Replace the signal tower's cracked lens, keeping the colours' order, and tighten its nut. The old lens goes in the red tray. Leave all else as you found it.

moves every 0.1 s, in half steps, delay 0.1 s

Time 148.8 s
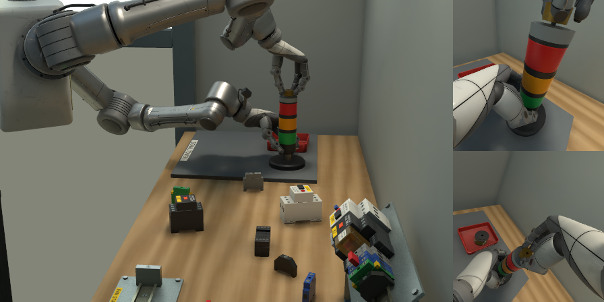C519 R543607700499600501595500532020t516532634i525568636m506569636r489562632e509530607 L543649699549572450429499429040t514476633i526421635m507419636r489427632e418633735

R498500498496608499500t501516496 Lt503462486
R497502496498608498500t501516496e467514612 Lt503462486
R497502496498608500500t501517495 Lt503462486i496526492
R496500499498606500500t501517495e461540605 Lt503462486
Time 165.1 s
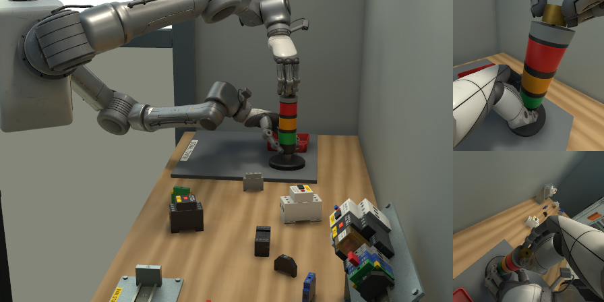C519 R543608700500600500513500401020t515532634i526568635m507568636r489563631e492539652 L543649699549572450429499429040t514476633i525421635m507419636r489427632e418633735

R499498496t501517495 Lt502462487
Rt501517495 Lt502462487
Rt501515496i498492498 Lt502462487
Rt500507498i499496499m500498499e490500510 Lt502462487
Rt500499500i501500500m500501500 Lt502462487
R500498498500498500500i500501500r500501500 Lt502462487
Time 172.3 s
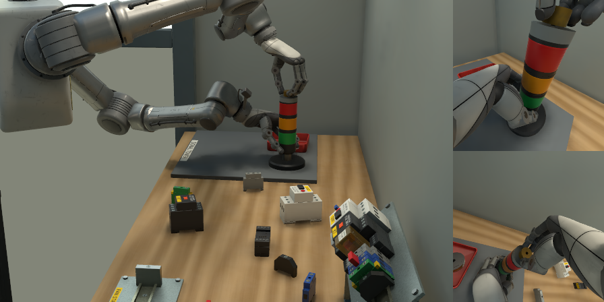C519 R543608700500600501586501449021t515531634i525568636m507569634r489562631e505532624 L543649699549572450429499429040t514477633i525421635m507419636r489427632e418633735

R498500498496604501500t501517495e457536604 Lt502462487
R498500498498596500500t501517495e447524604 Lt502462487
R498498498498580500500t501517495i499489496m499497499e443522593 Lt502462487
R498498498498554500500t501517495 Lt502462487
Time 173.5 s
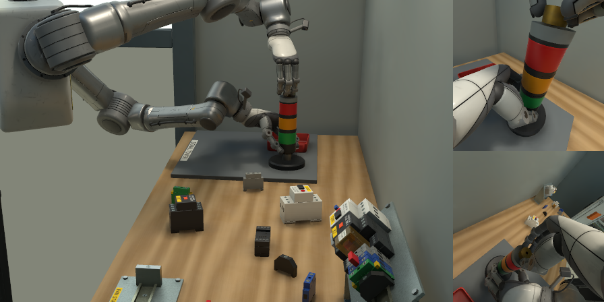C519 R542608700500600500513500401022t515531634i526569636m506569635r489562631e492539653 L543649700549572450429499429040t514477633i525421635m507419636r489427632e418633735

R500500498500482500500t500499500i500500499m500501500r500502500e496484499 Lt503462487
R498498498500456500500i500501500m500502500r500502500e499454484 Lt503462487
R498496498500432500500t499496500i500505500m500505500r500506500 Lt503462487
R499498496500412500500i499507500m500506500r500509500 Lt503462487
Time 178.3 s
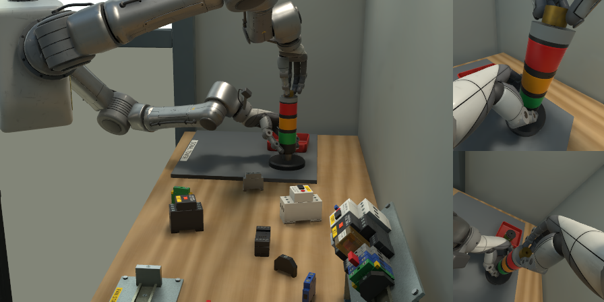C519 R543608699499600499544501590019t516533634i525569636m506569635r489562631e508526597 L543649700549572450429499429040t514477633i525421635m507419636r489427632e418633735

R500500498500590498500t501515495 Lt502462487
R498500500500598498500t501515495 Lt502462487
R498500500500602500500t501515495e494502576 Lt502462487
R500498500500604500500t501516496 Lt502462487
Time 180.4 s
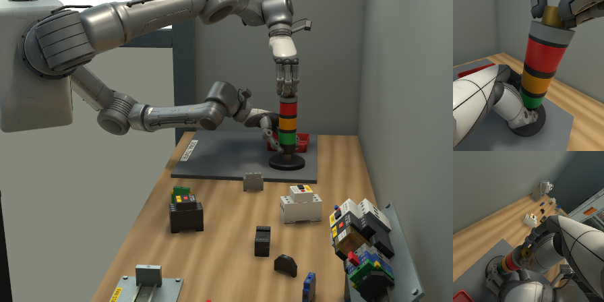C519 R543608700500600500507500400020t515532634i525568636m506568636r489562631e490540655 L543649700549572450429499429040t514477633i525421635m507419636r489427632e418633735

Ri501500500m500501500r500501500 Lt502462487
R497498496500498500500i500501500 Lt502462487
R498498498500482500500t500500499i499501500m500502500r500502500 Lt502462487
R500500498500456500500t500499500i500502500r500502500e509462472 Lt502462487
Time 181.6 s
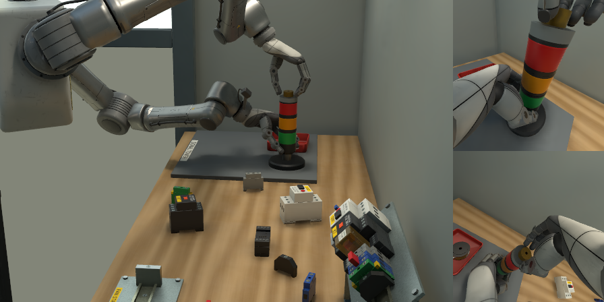C519 R543608700500600499600500490035t514525634i525576636m506576635r489577631e501519625 L543649700549572450429499429040t514477633i525421635m507419636r489427632e418633735

R500498498502396502500e525510406 Lt502462487
R500498498502396502500 Lt502462487
R500498500502408502500e511510443 Lt502462487
R502498500504428501500 Lt502462487
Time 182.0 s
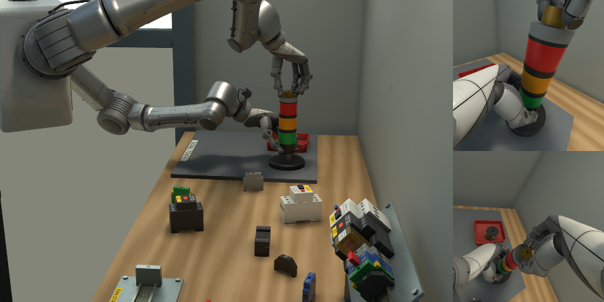C519 R542608699500600498582501557035t514525634i525576636m506576635r489577631e505519605 L543649700549572450429499429040t514477633i525421635m507419636r489427632e418633735

R502498500502440502500e490480502 Lt502462487
R502498500502444500500 Lt502462487
R503496504502446498500e505512503 Lt502462487
R500498502500448500500e528564476 Lt501462487
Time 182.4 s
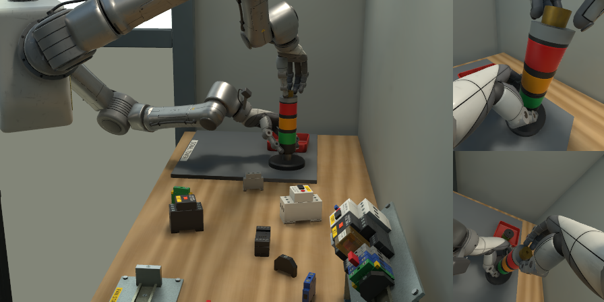C519 R543608699500600500540500592035t514525634i525576636m506576635r489577631e504516603 L543649700549572450429499429040t514477633i525421635m507419636r489427632e418633735

R498500498500448500500e538598464 Lt501462487
R501500496500444500500 Lt501462487
R502500498498430500500 Lt501462487
R498500500498414500500 Lt501462487
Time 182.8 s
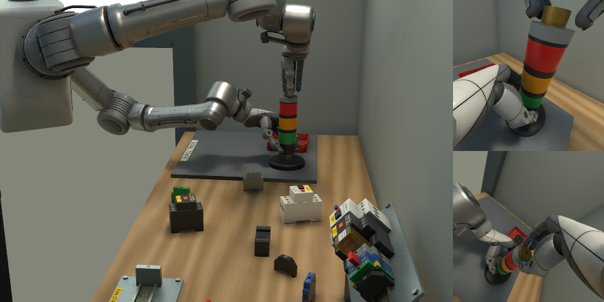C519 R543608699500600500498500600035t514525634i525576636m506576635r489577631e510532597 L543649700549572450429499429040t514477633i525421635m507419636r489427632e418633735

R496500501500404500500 Lt501462487
R496500501500398500500e493560613 Lt501462487
R496502501498406500500 Lt501462487
R496500501496422501500 Lt501462487
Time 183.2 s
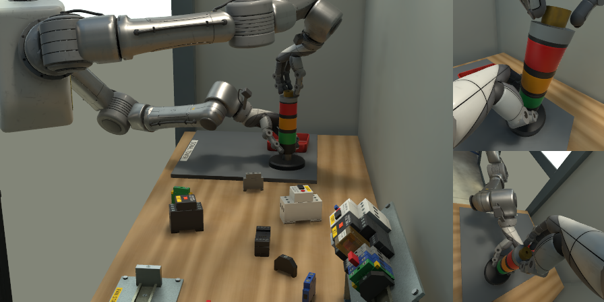C519 R543608700500600501432499573035t514525634i525576636m506576635r489577631e512549610 L543649700549572450429499429040t514477633i525421635m507419636r489427632e418633735

R496500499496450499500 Lt501462487
Lt501462487
R495498497498496498500 Lt501462487
R497500494 Lt501462487
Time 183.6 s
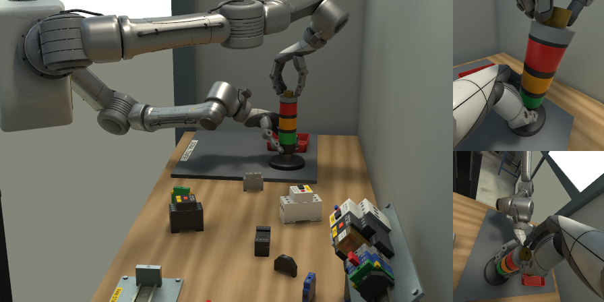C519 R543608700500600501413499550035t514525634i525576636m506576635r489577631e507552627 L543649700549572450429499429040t514477633i525421635m507419636r489427632e418633735

R497500496t500501500i500498500 Lt501462487
R498498498498502500500t501504500i500495500m500497500r500496500 Lt501462487
Rt501505500i500494500m500496500 Lt501462487
R495498497500502500500t501504500i500494499m500496500r500496500 Lt501462487
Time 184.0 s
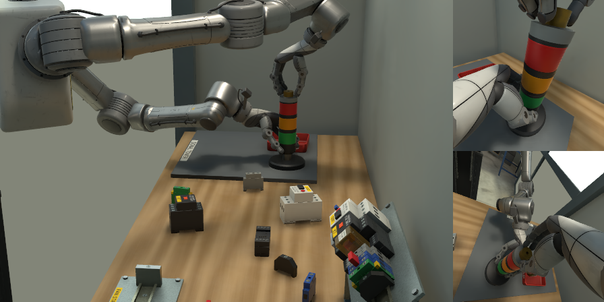C519 R543608700500600500413500550030t515528634i525573636m506574635r489575631e507552628 L543649700549572450429499429040t514477633i525421635m507419636r489427632e418633735

R495500497500504498500t501504500i500494499m500496500r500496500 Lt501462487
Rt501504500i500494500m500496500r500496500 Lt501462487
R498498498500504500500t500499500i500501500m500496500r500496500 Lt501462487
R498498498500522500500t500503499i499498499m500499500r500495500 Lt501462487
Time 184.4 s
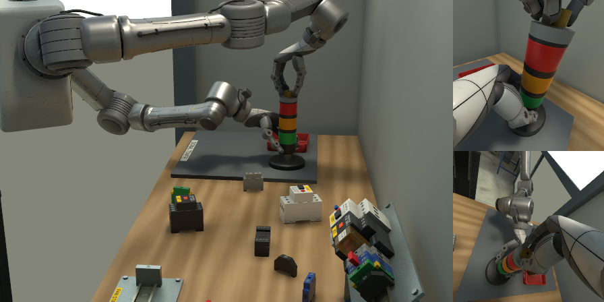C519 R543608700500600500414500552022t515531634i525568636m506570635r489569631e508552626 L543649700549572450429499429040t514477633i525421635m507419636r489427632e418633735

R500500498500548500500t501510497i499494498m500499499e518490433 Lt501462487
R499498496502574500500t502517495i499490497m500497498 Lt501462487
R499498496502592500500t501516495m500496498e515464389 Lt501462487
R497498496502598500500t501515496i498489497r500499500 Lt501462487
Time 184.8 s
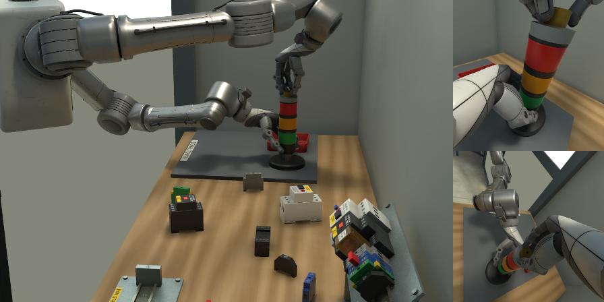C519 R543608699501600499444501583020t516533633i526569635m506570635r489565631e511549612 L543649700549572450429499429040t514477633i525421635m507419636r489427632e418633735

R498498498502596500500t501514496m500495498 Lt501462487
R498498500504588499500t501514496e485418466 Lt501463487
R498498500504574499500t501514496i498488496 Lt501463487
R500498498502566500500t501514496 Lt501463487
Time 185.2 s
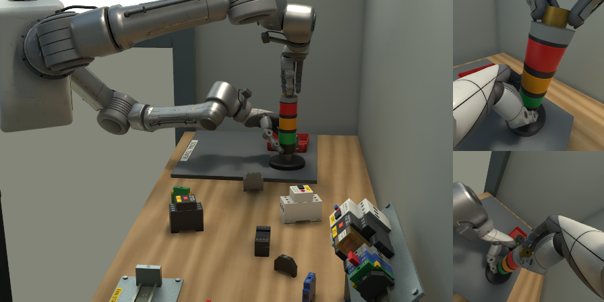C519 R543608699500600499509501600020t516533633i525569636m506570635r489564631e511534597 L543649700549572450429499429040t514476633i525421635m507419636r489427632e418633735

R500498498500564500500t501514496e484454513 Lt501463487
R498500498500566500500t501514496e503510495 Lt501463487
R500498498502570500500t501514496 Lt501462487
R499498496502580500500t501514496 Lt501462487
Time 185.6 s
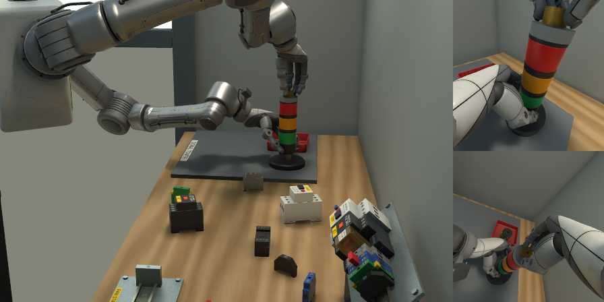C519 R542608699499600499556501583020t516533634i525569635m506570635r489564631e508525597 L543649700549572450429499429040t514477633i525421635m507420636r489427632e418633735

R500500498500592500500t501514496 Lt501462487
R498500500500600500500t501514496 Lt501462487
R500498500498602498500t501514496e488498588 Lt501463487
R500498498498602498500t501514496 Lt501462487
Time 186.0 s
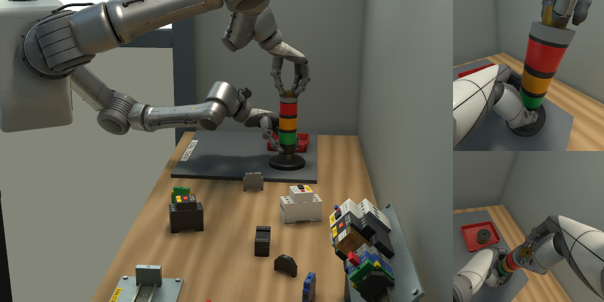C519 R542608700499600501596501527020t516533634i525569635m506570635r489564631e508527605 L543649699549572450429499429040t514477633i525421635m507419636r489427632e418633735

R500498498498604500500t501515496m500496499e477504602 Lt501462487
R500500498498602500500t501515496 Lt501462487
R500500498498602498500t501515496e467520604 Lt501462487
R499498496498602498500t501516495i498490497e463524603 Lt501462487
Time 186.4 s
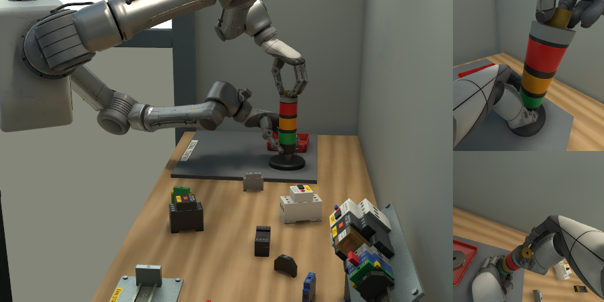C519 R543608700499600501587501451020t516532634i525568635m506569635r489564631e504528625 L543649699549572450429499429040t514477633i525421635m507420636r489427632e418633735

R497498496498602500500t501516495m500497499 Lt501462487
R497500496498594500500t501516495e461548593 Lt501462487
R497500494498580500500t501516495i499490497e455540586 Lt501462487
R497498496498556500500t501516495 Lt501462487
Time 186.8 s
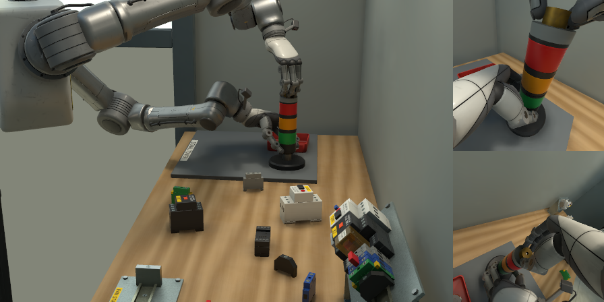C519 R543608700500600500531501405020t516532634i525568635m506569635r489564631e496534645 L543649699549572450429499429040t514477633i525421635m507420635r489427632e418633735

R497498496500526500500t501516495 Lt501462487
Rt501516496 Lt501462487
Rt501516496 Lt501462487
Rt501516496 Lt501462487
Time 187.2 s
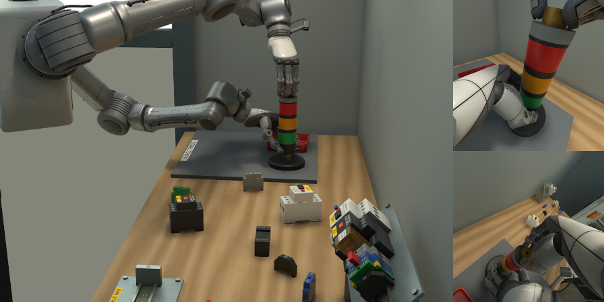C519 R542608700500600500512500401020t516532634i526568635m507569635r489564631e492538652 L543649699549572450429499429040t514477633i525421635m507420635r489427632e418633735

R497498496500500500500t501516495 Lt501462487
Rt501516495 Lt501462487
Rt501516495 Lt501462487
Rt501516496 Lt501462487
Rt500510497i499493498m500498499 Lt501462487
R500500498500496500500t500502500i500498500m500499500 Lt501462487
R500500498500494500500t500499500i500501500m500501500e494504509 Lt501462487
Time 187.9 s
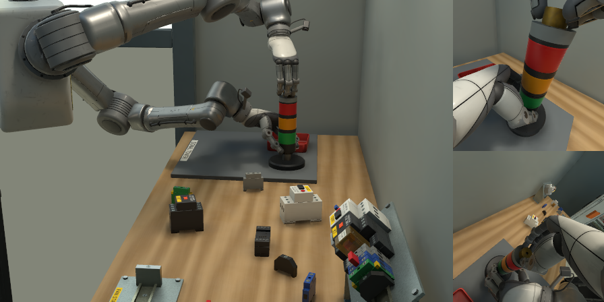C519 R542608700500600500511500401020t515532634i526568635m507569635r489564631e492538653 L543649699549572450429499429040t514477633i525421635m507420635r489427632e418633735

R499500496500494500500r500501500e490496512 Lt501462487
R499498496500486498500i500501500m500501500r500502500 Lt501462487
R500498498500462498500t500500499i500501500m500502500r500502500 Lt501462487
R499498496500438500500t500497500i500504500m500504500r500504500 Lt501462487
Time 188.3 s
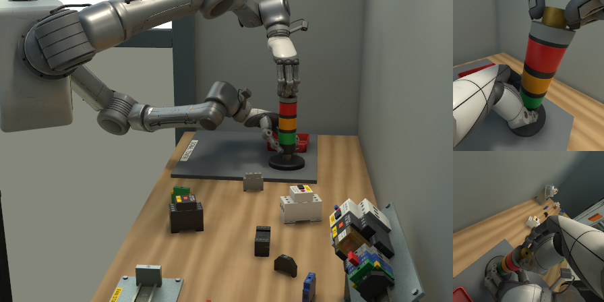C519 R542608700500600500517500401024t515530634i526570635m507570635r489565631e491536653 L543649700549572450429499429040t514477633i525421635m507420635r489427632e418633735

R499498496500416500500t499495500i499506500m500505500r500508500 Lt501462487
R500498498502402500500t499495500r500509500 Lt501462487
R500498498502398502500t500498500m500502500r500507500 Lt501462487
R500498498500398500500 Lt501462487
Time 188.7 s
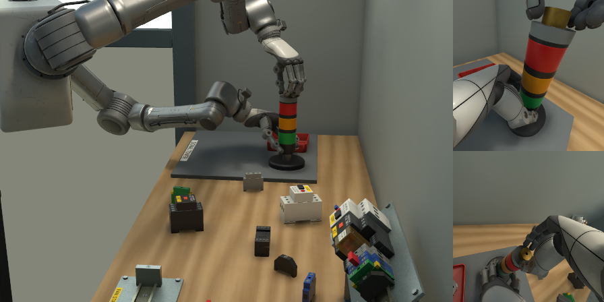C519 R543608700500600499569499428034t514525634i525575635m507575635r489573631e496524640 L543649700549572450429499429040t514477633i525421635m507420635r489427632e418633735

R500500498500398500500 Lt500462487
R498500498502396502500e528490405 Lt500462487
R498500498502396502500 Lt500462487
R500498498502398502500e525510408 Lt500462487
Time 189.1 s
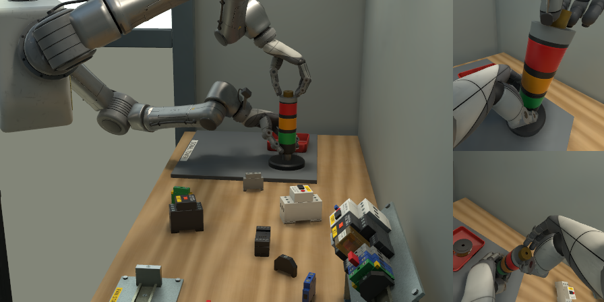C519 R543608700500600499600500498035t514525634i525576635m507576635r489577631e502519620 L543649700549572450429499429040t514477633i525421635m507420635r489427632e418633735

R500498498502398502500 Lt500462487
R500498498502402500500e512510437 Lt500462487
R500498498504420499500 Lt500462487
R500498500502436502500 Lt500462487
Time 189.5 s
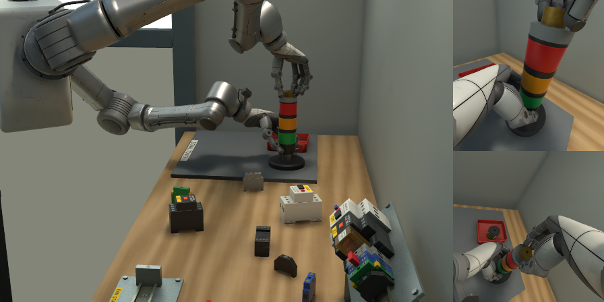C519 R542608699500600498579501561035t514525634i525576635m507576635r489577631e506520603 L543649700549572450429499429040t514477633i525421635m507420635r489427632e418633735

R502498502502440502500 Lt500462487
R502498502502444500500e505512503 Lt500462487
R500498502502446498500e524560479 Lt500462487
R498500500500444500500e535598469 Lt500462487
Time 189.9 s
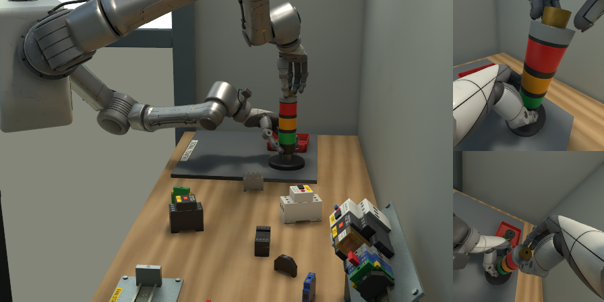C519 R543608699500600500535500594035t514525634i525576635m507576635r489577631e505519601 L543649700549572450429499429040t514477633i525421635m507420635r489427632e418633735

R499500496498442500500e535618479 Lt500462487
R499500496498428500500 Lt500462487
R500500498500410500500 Lt500462487
R496500503500400500500 Lt500462487
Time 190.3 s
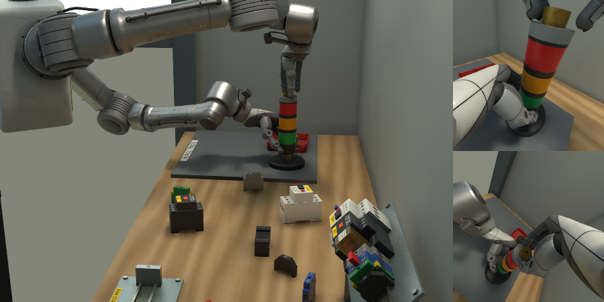C519 R543608699501600499489501599035t514525634i525576635m507576635r489577631e512540597 L543649700549572450430499429040t514477633i525421635m507420635r489427632e418633735

R496500503498400500500 Lt500462487
R496500501498412500500 Lt500462487
R494500501498428500500 Lt500462487
R496500499496458499500 Lt500462487
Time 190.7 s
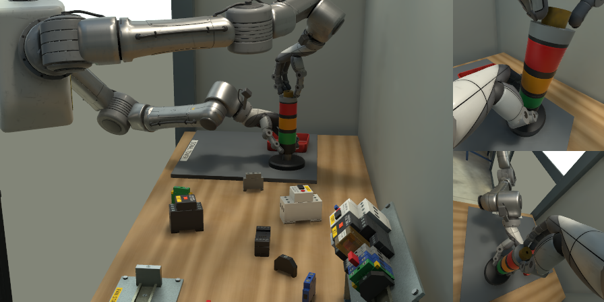C519 R543608700500600501431499572035t514525634i525576635m507576635r489577631e511553616 L543649700549572450429499429040t514477633i525421635m507420635r489427632e418633735

R495498497496484499500 Lt500462487
R497498496 Lt500462487
Lt500462487
Lt500462487
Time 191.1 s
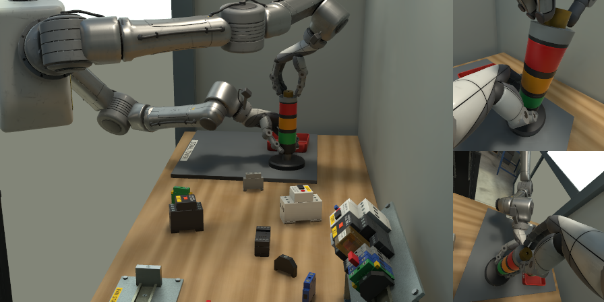C519 R543608699500600501414499551035t514525634i525576635m507576635r489577631e508554626 L543649700549572450429499429040t514477633i525421635m507420635r489427632e418633735

Rt500502500i500498500m500499500r500499500 Lt500462487
Rt501505500i500495500m500496500r500496500 Lt500462487
R496498499500502500500t501505500i500495500e496496509 Lt500462487
R496498499500504500500t501504500i500495500m500496500r500496500e497494505 Lt500462487
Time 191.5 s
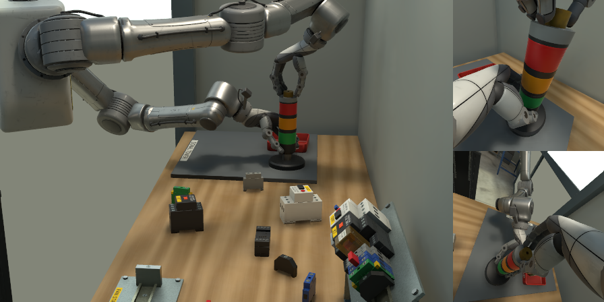C519 R543608700500600500414500551031t515527634i525574636m507574635r489575631e508554627 L543649700549572450429499429040t514477633i525421635m507420635r489427632e418633735

Rt501504500i500495500m500496500r500496500 Lt500462487
R498498498500502500500i500494500m500496500r500496500 Lt500462487
R498498498500506500500t500500499i500498499m500501500r500495500 Lt500462487
R498498498500528500500t500506498i499496498m500499499r500495500 Lt500462487
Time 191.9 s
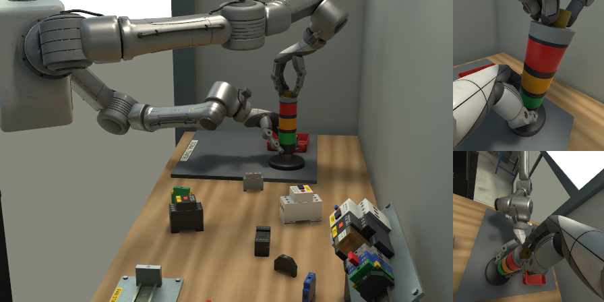C519 R543608700500600500415500553023t515530634i525569636m507570635r489570631e508552626 L543649700549572450429499429040t514477633i525421635m507420635r489427632e418633735

R498498498500552500500t501513497i498493498m500497499 Lt500462487
R499498496500574500500t501517495i498490497m500496498e518484401 Lt500462487
R500498498502590500500t501515496m500496499 Lt500462487
R498498498502596500500t501515496i499489497m500495499r499499500e505452409 Lt500462487
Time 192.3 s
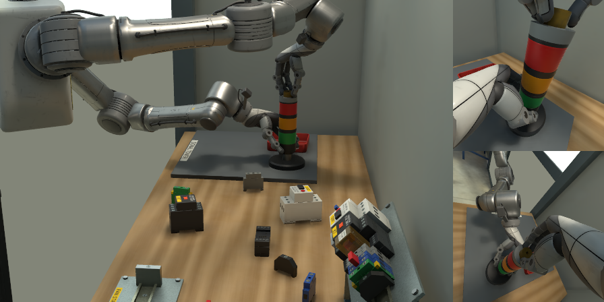C519 R543608700500600499440501580020t516533634i525569636m507570635r489565631e512550611 L543649700549572450429499429040t514477633i525421635m507420635r489427632e418633735

R498498498502594500500t501514496 Lt500462487
R498498500502584498500t501514496 Lt500462487
R498498500502574498500t501514496 Lt500462487
R498498500502570500500t501514496 Lt500462487
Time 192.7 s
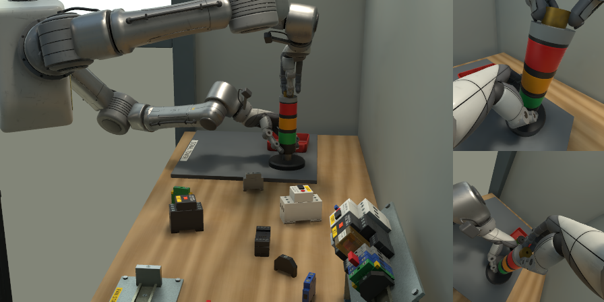C519 R543608700500600499504501600020t516533634i526569636m507570635r488564631e511537596 L543649700549572450429499429040t514477633i525421635m507420635r489427632e418633735

R498498498502570500500t501514496 Lt500462487
R498498498502574500500t501514496 Lt500462487
R498500500502580500500t501514496m499495498 Lt500462487
R498500500500588500500t501514496 Lt500462487
